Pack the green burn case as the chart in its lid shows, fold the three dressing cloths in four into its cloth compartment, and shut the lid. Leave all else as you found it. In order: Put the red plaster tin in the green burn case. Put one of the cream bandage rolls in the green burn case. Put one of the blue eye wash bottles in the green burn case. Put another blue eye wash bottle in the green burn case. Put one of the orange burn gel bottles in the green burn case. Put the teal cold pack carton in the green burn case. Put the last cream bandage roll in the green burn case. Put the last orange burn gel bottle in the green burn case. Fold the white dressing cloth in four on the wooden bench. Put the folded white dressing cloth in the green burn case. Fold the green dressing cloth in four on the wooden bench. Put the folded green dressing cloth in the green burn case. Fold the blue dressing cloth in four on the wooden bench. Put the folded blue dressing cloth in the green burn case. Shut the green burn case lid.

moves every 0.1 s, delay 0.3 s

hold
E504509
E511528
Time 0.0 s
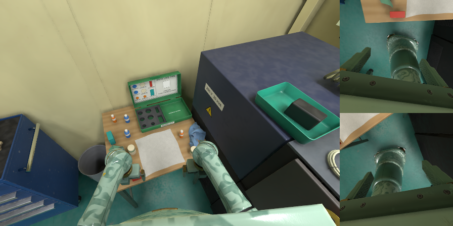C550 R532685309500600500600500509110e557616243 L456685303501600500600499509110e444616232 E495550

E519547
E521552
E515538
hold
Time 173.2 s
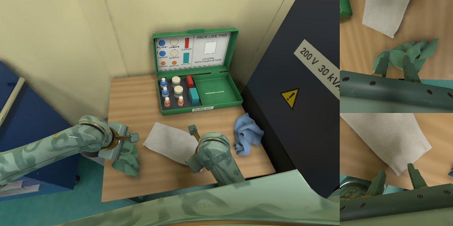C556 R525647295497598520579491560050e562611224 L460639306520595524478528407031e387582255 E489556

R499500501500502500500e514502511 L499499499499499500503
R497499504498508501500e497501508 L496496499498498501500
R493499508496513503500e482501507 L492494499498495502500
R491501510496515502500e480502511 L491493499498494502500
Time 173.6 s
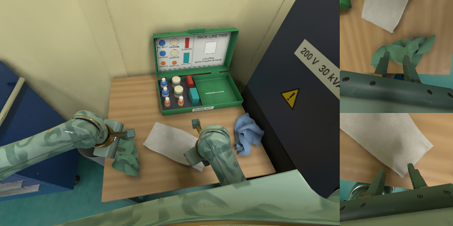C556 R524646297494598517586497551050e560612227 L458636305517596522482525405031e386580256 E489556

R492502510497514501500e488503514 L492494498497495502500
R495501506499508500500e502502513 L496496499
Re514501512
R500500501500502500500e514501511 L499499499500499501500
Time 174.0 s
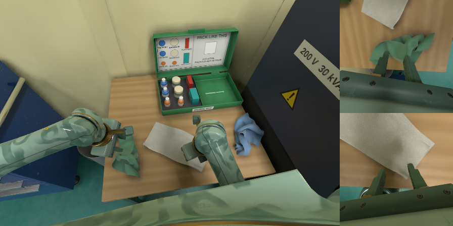C556 R522647300494599513593501536050e556613231 L455634305514597520487522403034e385578257 E489556

R496501505498508500500e497501510 L495497498499497501500
R493501508497512500500e485501509 L493495499498495502500
R494501506e495501509 L495496500
Re510501510
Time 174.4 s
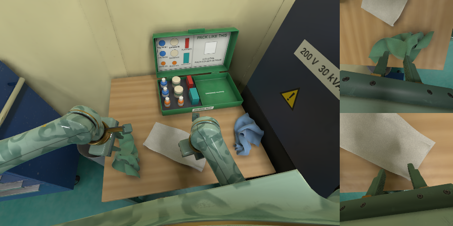C556 R520647302495599513596501529050e559614236 L454633304512597519489520403034e385577257 E489556

R500500502500502500500e511501509 L500498499500499500503
R496500505499508500500e491500506 L496496498499497501500
R491502509497514500500e478500505 L492494498498495502500
R489503511497516500500e479499510 L490493499497495502500
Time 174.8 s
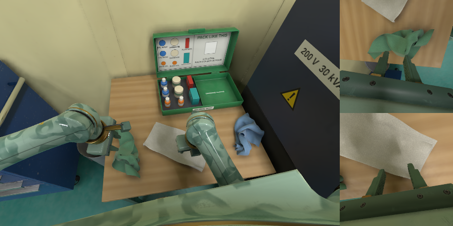C556 R519648304496599511598502518050e558614240 L452632304510598517493518402034e384576258 E489556

R491502510497514500500e490499514 L492494498497495502500
R496501506499508500500e503500514
Re514501513
R499500502500503500500 L499499499499499500503
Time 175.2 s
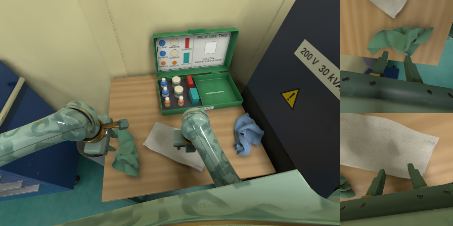C556 R516649307498600508600502501050e552614244 L450630303507599515499516401037e383574258 E489556

R495501506498508500500 L495496499498497501500
R490502509497513500500 L492494499498495502500
R489502511497516500500e485497513 L491493498498494503500
R490502510497516500500e492497516 L491493498497494503500
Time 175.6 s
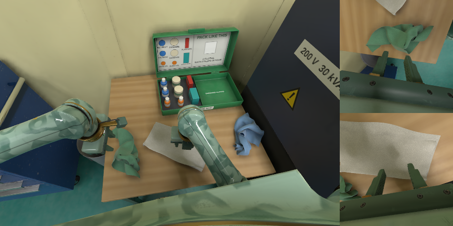C556 R514649309499600507600502492050e554614249 L448629303505599514502514401038e383573259 E489556

R492502510497514500500e497497517 L493494498497495502500
R493502508498511501500e498498514 L494495499498496501500
R496501506499508500500e498499508 L495496499499497501500
R497500503499505500500e497499504 L497497499499498501500
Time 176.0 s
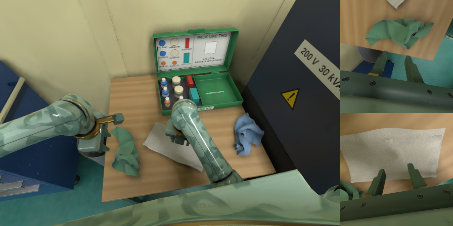C556 R510650313500600502596500472050e548613254 L445626302501599511509511401040e382570260 E489556

hold
hold
hold
R500502500
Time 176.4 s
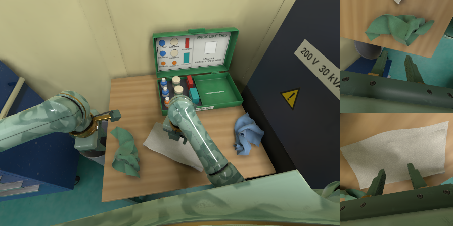C556 R508651316500600499591500459050e546612258 L443625302499600508514509401040e381569260 E489556

R500505500
R500509500501501500500
R500513500
R500517499
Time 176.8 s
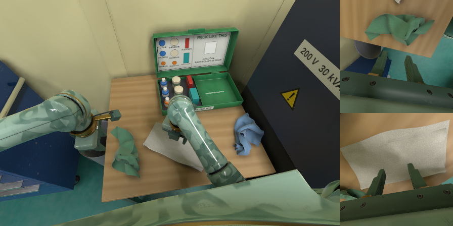C556 R508652316500600499591500460050e546612258 L443625302499600508514508401040e381569260 E489556

R500518499
R500517500
R499514500500501501500
R500511500
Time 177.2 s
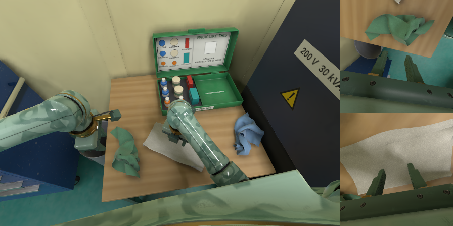C556 R508658316500600500591500459050e550612259 L443625302499600508513508401040e381569260 E489556

R500509499
R500506499
R500504500
R500502500
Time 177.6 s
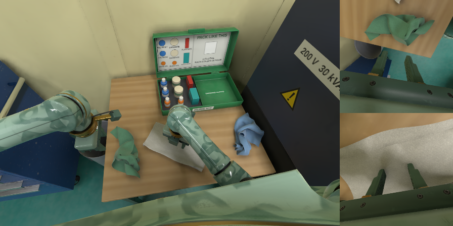C556 R508663316500600500591500458050e552612260 L443625302499600508513508401040e381569260 E489556

R500501500
hold
hold
R500501500500500500495
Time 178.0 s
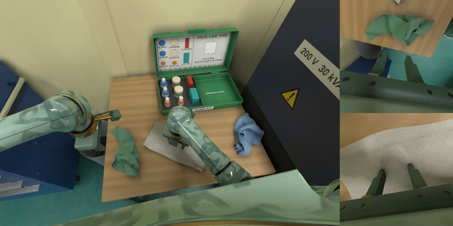C556 R508665316500600500591501458050e553612260 L443625302499600508513508401040e381569260 E489556

R500502500500500500490
hold
R500502499500500500495
hold
R500502499500500500497
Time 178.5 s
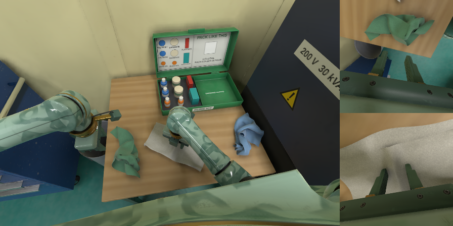C556 R508665317500600500591500458040e553612261 L443625302499600508513508401040e381569260 E489556

R500502499500500500495
hold
R500502500500500501497
hold
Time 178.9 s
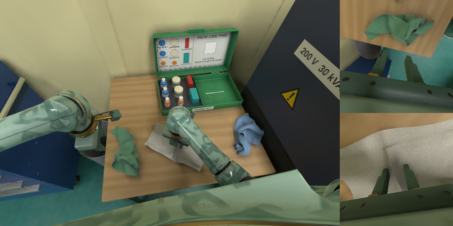C556 R508665316500600500591500458031e553612260 L443625302499600508513508401040e381569260 E489556

hold
hold
R500502500500500500497
hold
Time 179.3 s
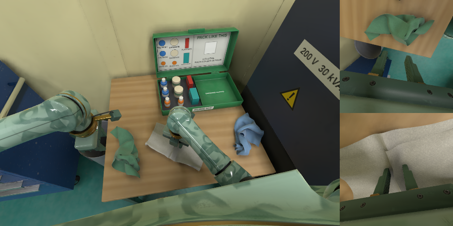C556 R508665317500600500591501458029e553612261 L443625302499600508513508401040e381569260 E489556

R500502500500500500497
hold
R500502499500500500497
hold
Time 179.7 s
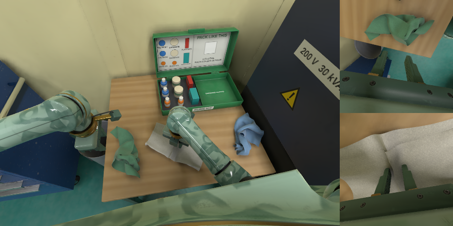C556 R508665317500600500591500458023e553612261 L443625302499600508513508401040e381569260 E489556

hold
hold
R500502500500500500495
hold
R500502500500500500497
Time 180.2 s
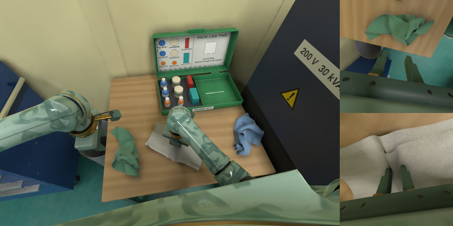C556 R508665316500600500591500458021e553612260 L443625302499600508513508401040e381569260 E489556

hold
R501502499500500500497
hold
R500502499500500500497
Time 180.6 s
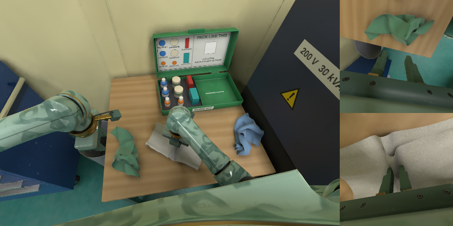C556 R508665317500600500591500458014e553612261 L443625302499600508513508401040e381569260 E489556

hold
hold
hold
hold
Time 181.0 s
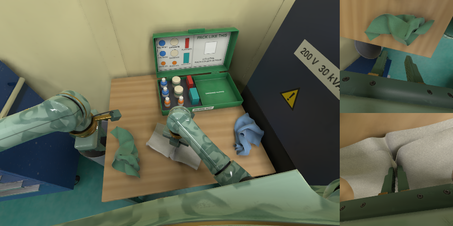C556 R508665316500600500591500458008e553612260 L443625302499600508513508401040e381569260 E489556

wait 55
R500500500
R501499500
R500495500
R500492499
R500489499
R501488500
R500487500e499500499
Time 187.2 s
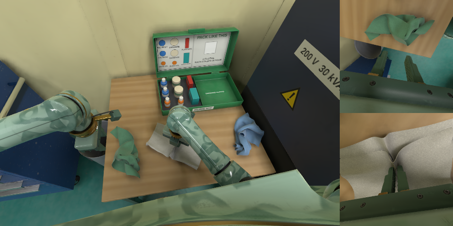C556 R508664316500600500591500458007e552612260 L443625302499600508513508401040e381569260 E489556

R500488500
R500488500501500500500
R500488500
R500489499
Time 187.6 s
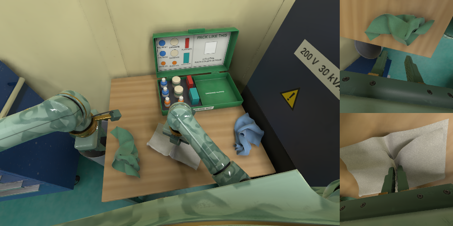C556 R508659316500600500591500458007e551612259 L443625302499600508513508401040e381569260 E489556

R500490500
R500493500500500500495
R500495500
hold
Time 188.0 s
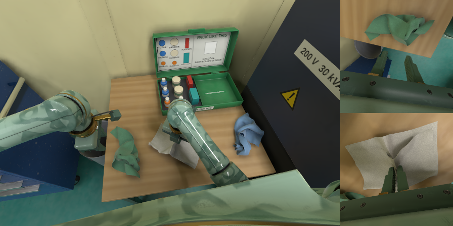C556 R508654316500600501591501458006e549612258 L443625302499600508513508401040e381569260 E489556

hold
hold
hold
hold
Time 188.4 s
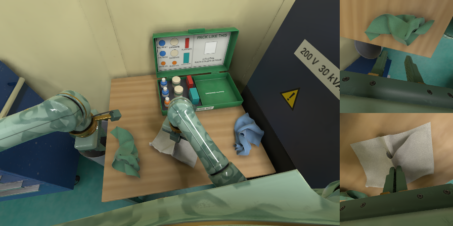C556 R508653316500600501591501458003e548612258 L443625302499600508513508401040e381569260 E489556

R500498500
R500496500500500501500
R500492500501500502500
R501490501501500503500
R501487501502500504500
R500485501502500504500
R500484501502500504500e500500498
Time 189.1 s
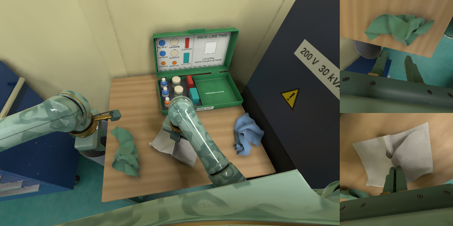C556 R508651316498600501591502458003e547612257 L443625302499600508513508401040e381569260 E489556

R500485501502500504500e506501502
R501485502503501505500e511501504
R502485502503501506500e510501502
R502484503503502507500
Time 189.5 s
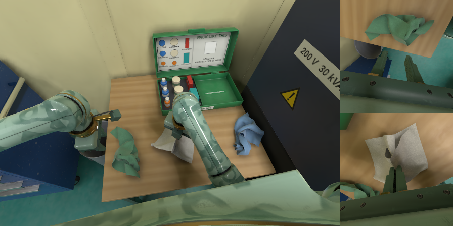C556 R508645317492600504590509458003e547612256 L443625302499600508513508401040e381569260 E489556

R502485503503503508500
R503485504504504508500
R504485505505504508500
R504485505505504509500
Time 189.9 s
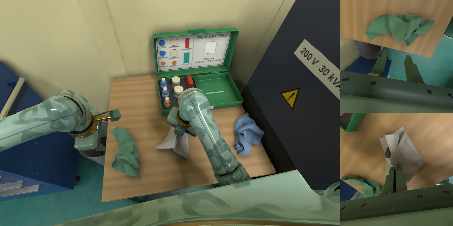C556 R508639318484598509589518457003e550613256 L443624302499600508513508401040e381569260 E489556

R503486505504504509500
R503487505504504508500
R503488504504503506500
R502491503503502505500
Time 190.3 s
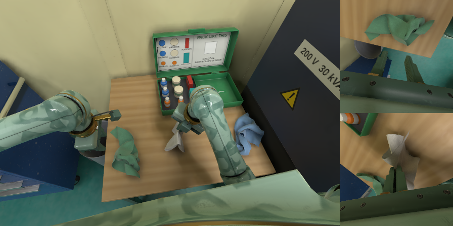C556 R509632320473595516583531454003e553613255 L443625302499600508513508401040e381569260 E489556

R501495501
R500498500500501502500
R500499500
hold
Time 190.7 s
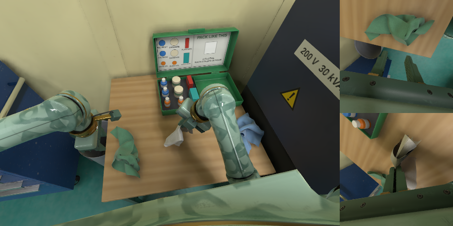C556 R511627322465591522577542452003e556614253 L443625302499600508513508401040e381569260 E489556

hold
hold
hold
hold
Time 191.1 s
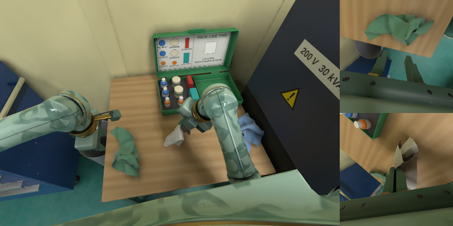C556 R511627322464590523576543452003e556614253 L443625302499600508513508401040e381569260 E489556

hold
hold
hold
hold
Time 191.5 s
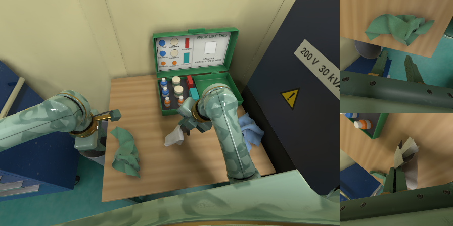C556 R511627322464590523576543452003e556614253 L443625302499600508513508401040e381569260 E489556

hold
hold
hold
hold
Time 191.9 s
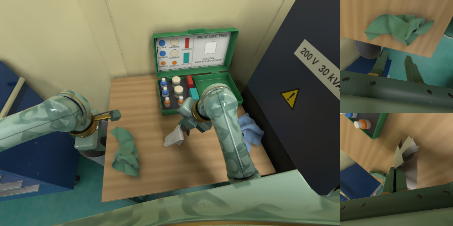C556 R511627322464590523576543452003e556614253 L443625302499600508513508401040e381569260 E489556

R500501499500499499500
R499504499499499497500
R499507498498498495500
R498510497496496493500
R497513497495495491500
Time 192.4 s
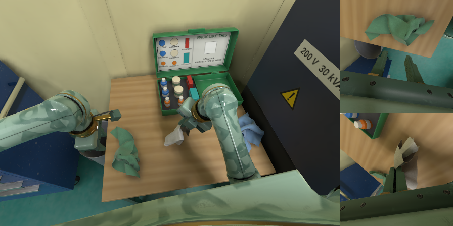C556 R511627322464591522577542452003e556614253 L443625302499600508513508401040e381569260 E489556

R497514497495495490500
R497515496495495489500
R497515496495496490500
R498516496496497491500
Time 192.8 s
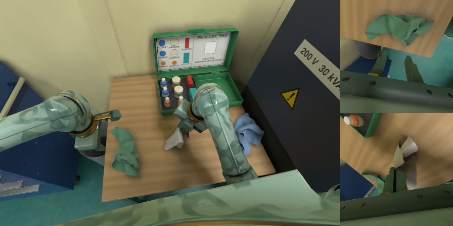C556 R510632321472595516583532454003e553613256 L443624302499600508513508401040e381569260 E489556

R499516497496497493500
R499516498497498495500
R499515498498499496500
R500516498499500496500e507500504
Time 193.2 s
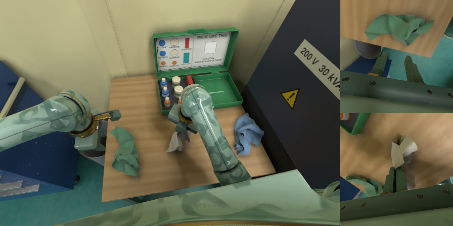C556 R509638320485599508589516457003e549612258 L443625302499600508513508401040e381569260 E489556

R500516498498500496500e507500504
R500516498498500496500
R500515498498500497500
R500514498499500497500
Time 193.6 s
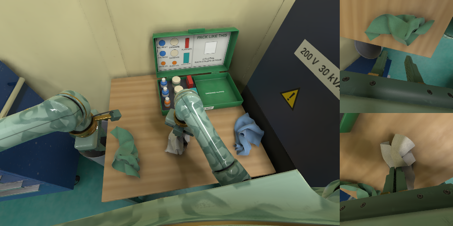C556 R508645319492600504591509459003e550612260 L443624302499600508513508401040e381569260 E489556

R500512498499500497500
R500508498
R499505499
hold
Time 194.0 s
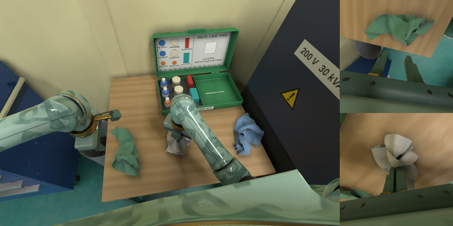C556 R508652318498600501591503458003e552612261 L443625302499600508513508401040e381569260 E489556

hold
hold
hold
hold
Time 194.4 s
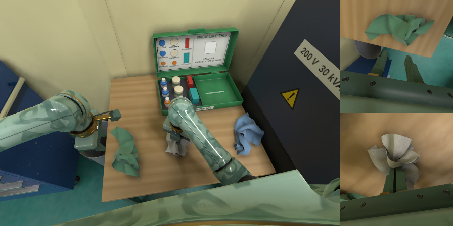C556 R508655318499600501591501458003e552612262 L443625302499600508513508401040e381569260 E489556

R500501500500500499510
R500503500500500499505
R500504500
R501503499500500500505
R501502499500500500518
R500502499
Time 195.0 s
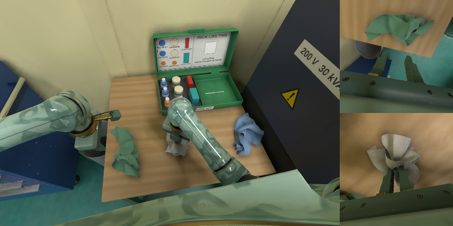C556 R508655318500600501591500458009e552612262 L443625302499600508513508401040e381569260 E489556

R500501500
R500498500
R501495500
R502491500
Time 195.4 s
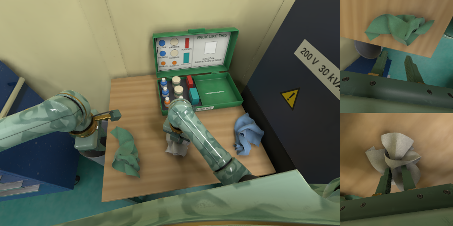C556 R508656318500600501591500458023e552612262 L443625302499600508513508401040e381569260 E489556

R503487500500500500503
R504483500
R505480500500499500500e493500497
R508481500500497500500
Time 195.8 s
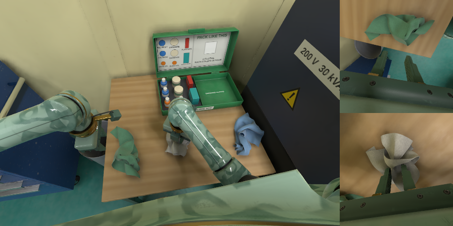C556 R509655318500600501591500458023e552612261 L443625302499600508513508401040e381569260 E489556

R511484500501495500500
R515489499501491499500
R519492498501488499500
R521495498502485499500
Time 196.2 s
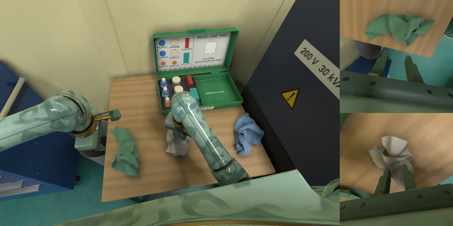C556 R511646318499600501592501461026e549612259 L443625302499600508513508401040e381569260 E489556

R521496498502484500500
R522497497502484500500
R522496497502484499500e528500499
R522496497502484499500
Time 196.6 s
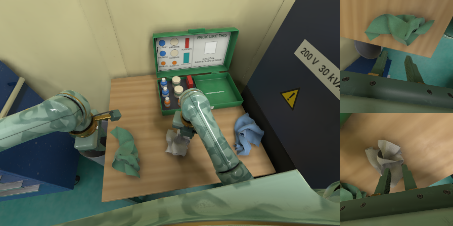C556 R518643317500600503597501476026e553613258 L443625302499600508513508401040e381569260 E489556

R522497497501484500500
R522497498501484500500
R522496498502484499500
R519497497502486499500
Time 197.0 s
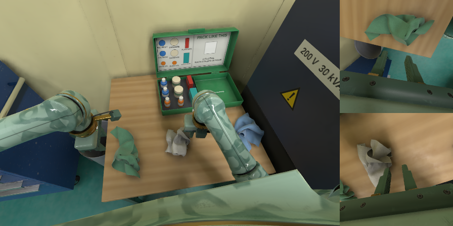C556 R527642316499600506600501499026e565613257 L443624302499600508513508401040e381569260 E489556

R517498497501488500500
R512498499500491500500
R508498499500494500500
hold
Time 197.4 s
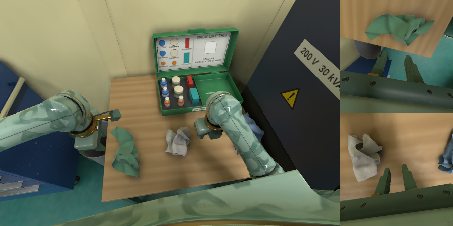C556 R536640315498600508598500522026e576611256 L443624302499600508513508401040e381569260 E489556

hold
R500500500
hold
hold
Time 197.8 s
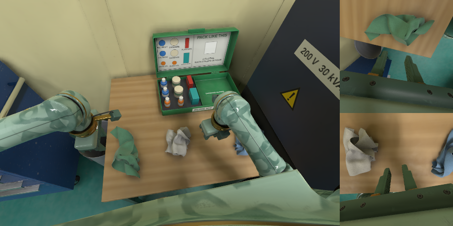C556 R539639315497600508595500531026e581610256 L443625302499600508513508401040e381569260 E489556

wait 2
R501500499500497500500
R502501499500493500500e500500496
R503501499500488500500e499501494
R503502498500483500500e499501494
R505502498501478500500e501501493
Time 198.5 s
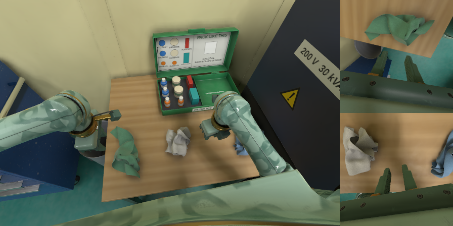C556 R540640315497600508594500534026e581610256 L443624302499600508513508401040e381569260 E489556

R506503497501474501500e501501491
R507503497501471501500e500501491
R507503497501469500500e500501491
R508504497502467500500e500501490
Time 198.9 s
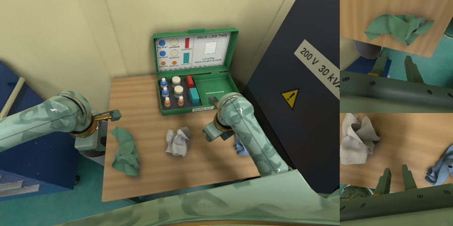C556 R542641314493599508579501562026e581610252 L443625302499600508513508401040e381569260 E489556

R508504497503467501500e501500489
R509503497503468501500e501500489
R509503497504470500500e500500490
R508503497504472500500e500501491
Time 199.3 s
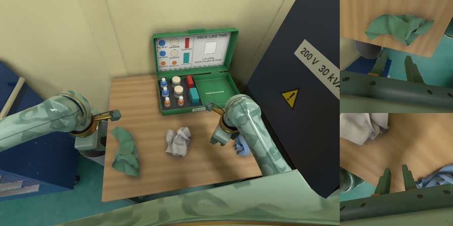C556 R544642313490599506548499588026e581611249 L443625302499600508513508401040e381569260 E489556

R508502497504475500500e501500492
R507502498503479500500e500500493
R505502498503484500500e500500495
R503501499502489499500e500500497
